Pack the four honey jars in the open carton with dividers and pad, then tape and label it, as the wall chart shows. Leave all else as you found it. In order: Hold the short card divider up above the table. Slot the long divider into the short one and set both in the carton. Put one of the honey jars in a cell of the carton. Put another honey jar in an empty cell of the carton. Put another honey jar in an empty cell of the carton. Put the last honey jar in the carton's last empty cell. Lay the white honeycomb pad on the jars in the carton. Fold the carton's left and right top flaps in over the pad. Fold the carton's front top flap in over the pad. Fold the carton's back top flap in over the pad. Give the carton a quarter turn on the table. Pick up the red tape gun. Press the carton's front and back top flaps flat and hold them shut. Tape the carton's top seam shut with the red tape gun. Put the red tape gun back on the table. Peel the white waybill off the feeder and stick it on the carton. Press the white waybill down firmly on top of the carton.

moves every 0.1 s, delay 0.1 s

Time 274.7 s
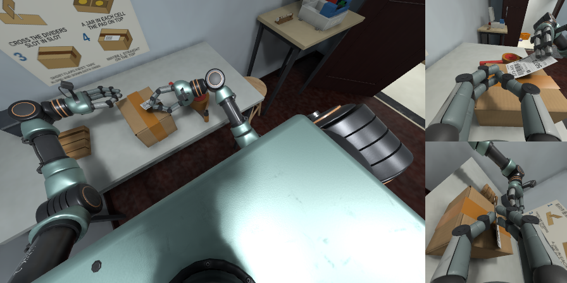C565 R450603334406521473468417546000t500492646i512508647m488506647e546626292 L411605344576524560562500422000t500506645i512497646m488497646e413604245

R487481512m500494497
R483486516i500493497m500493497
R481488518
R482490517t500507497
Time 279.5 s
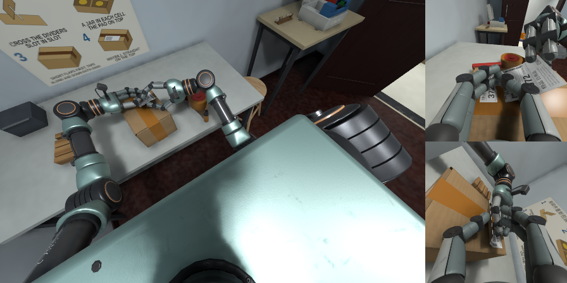C565 R440608341404516478475414544018t500480645i512515647m488515646e538625292 L428615353576523561562501422000t500505644i512498646m488499645e425607250

hold
R500500498
R502500496t500499501 Lt500496499i500503499m500502500
R503500494t500500501 Lt500499500i500501500m500499501
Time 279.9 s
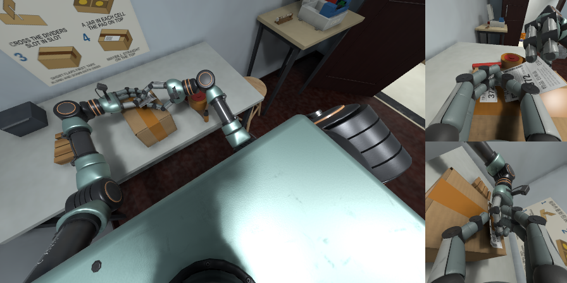C565 R441608341404516478475414544019t500479645i512515647m488515646e539625292 L428615353576523561562501422000t500505644i512498646m488499645e425607250

R504499493 Lt500499500i500500499
R504498493t500501500 Lt500499499i500500499m500498501
R505498493 Lt500499499
Rt500503499 Li500501500
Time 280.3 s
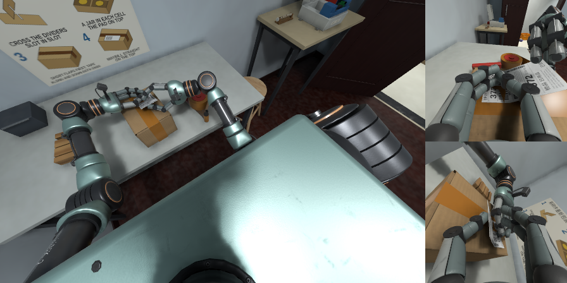C565 R442608339404516478475414544019t500479646i512515647m488515646e540626290 L428615353576523561562500422000t500507645i512497645m488500645e425608250

hold
Rt500503499
Rt500503500 Lm500497501
Rt500502500
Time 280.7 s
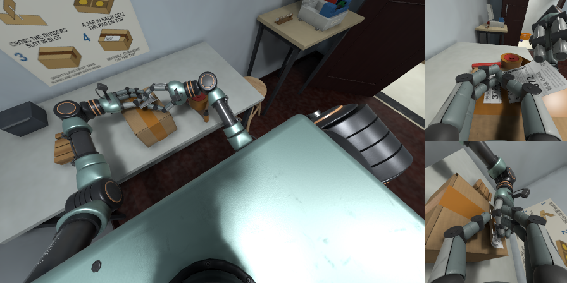C565 R442608338404516478475414544017t500482646i512515647m488515646e540626290 L428615353576523561562500422000t500507645i512498646m488499645e425608250

R500500500 Lt500499499
hold
hold
hold
